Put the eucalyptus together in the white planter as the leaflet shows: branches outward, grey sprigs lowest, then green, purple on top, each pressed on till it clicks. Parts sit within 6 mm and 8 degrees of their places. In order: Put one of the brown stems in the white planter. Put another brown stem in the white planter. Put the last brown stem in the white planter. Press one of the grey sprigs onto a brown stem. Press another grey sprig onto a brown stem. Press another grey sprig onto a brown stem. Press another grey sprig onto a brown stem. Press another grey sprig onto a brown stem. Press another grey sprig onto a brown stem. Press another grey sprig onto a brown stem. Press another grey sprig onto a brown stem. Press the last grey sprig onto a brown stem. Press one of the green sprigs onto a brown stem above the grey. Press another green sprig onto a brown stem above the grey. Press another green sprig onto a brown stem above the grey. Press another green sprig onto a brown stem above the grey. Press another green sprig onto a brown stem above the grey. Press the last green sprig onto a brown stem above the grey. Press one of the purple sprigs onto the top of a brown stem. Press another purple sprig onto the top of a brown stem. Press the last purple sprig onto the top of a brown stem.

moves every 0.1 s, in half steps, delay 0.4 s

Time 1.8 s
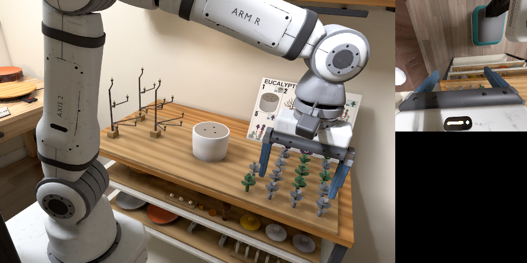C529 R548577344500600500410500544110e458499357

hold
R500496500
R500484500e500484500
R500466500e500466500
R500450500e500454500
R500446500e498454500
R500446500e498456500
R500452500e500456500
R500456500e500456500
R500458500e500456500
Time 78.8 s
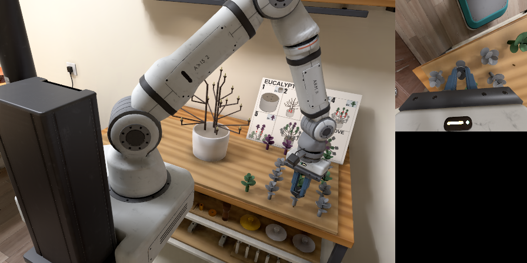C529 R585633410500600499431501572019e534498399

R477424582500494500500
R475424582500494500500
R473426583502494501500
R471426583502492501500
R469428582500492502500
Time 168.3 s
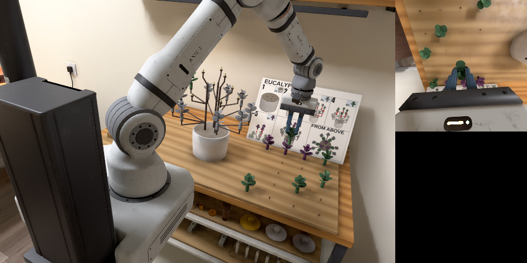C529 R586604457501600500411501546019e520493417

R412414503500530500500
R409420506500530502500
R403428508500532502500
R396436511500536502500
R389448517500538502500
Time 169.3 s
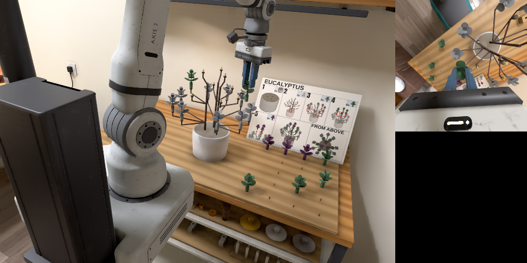C529 R537567459500600500451501587019e479473397

R391502543500538502500
R399506542500536502500
R424512533500528502500
R450516523500518502500
R477512514
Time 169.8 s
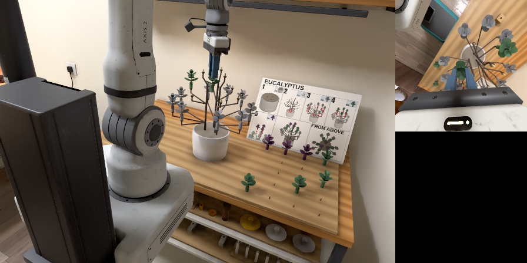C529 R508565468501600500483501598019e470472391

hold
hold
hold
hold
R500502500
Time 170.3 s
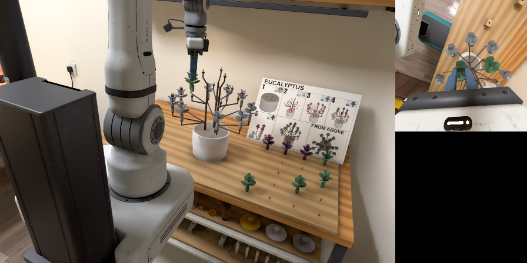C529 R499568472500600500493500600019e470472392

R500504502
R500506502
R500508502
R500510500
R500510500
R500510500
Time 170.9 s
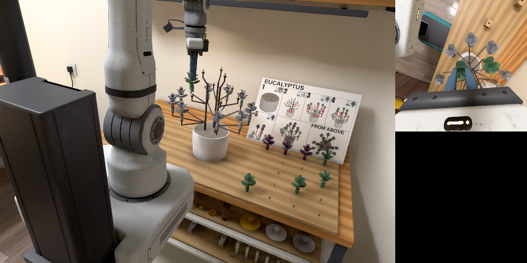C529 R499568472500600500493500600019e470472392

R500512500
R500512500
R500512500
R500512500
R500516500
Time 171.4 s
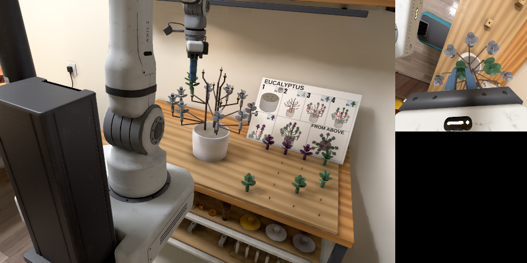C529 R499571472500600500493500600019e470472394

R500520502
R502498501
hold
hold
hold
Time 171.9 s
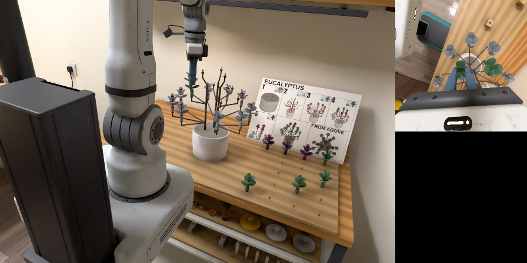C529 R499572472500600500493500600019e471472394

hold
hold
R500500500500500500510
hold
hold
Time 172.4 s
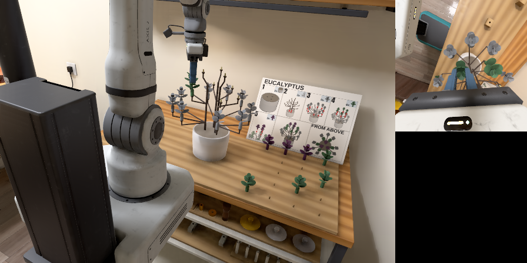C529 R499572472500600500493500600019e471472394

hold
hold
hold
hold
hold
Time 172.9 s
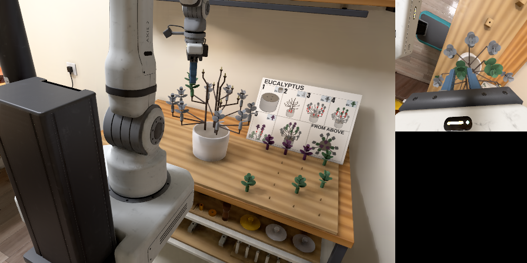C529 R499572472500600500493500600029e471472394

R500476500
R500454498
R502448491
R505462478
R513478453
R523494426498498500500
R534508405498496500500
